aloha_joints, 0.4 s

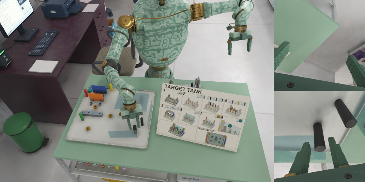R joints 69 34 -46 65 79 -95 46, 677 -333 67, 38 1 -93, -2 100 0, 35. L joints 135 85 -110 127 119 -102 74, 428 378 231, 38 0 -92, 0 100 0, 110. Torso joints 306. Base. Camera 1342 -380 1056, -68 9 -73, 21 97 -8
[2.363, 1.481, -1.921, 2.221, 2.081, -1.778, 1.295, 1.00, 1.207, 0.597, -0.811, 1.132, 1.382, -1.666, 0.802, 0.32, 0.306, 0.000, 0.000, 0.000]

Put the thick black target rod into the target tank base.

[2.363, 1.481, -1.921, 2.221, 2.081, -1.778, 1.295, 1.00, 1.203, 0.594, -0.812, 1.125, 1.375, -1.654, 0.794, 0.32, 0.306, 0.000, 0.000, 0.000]
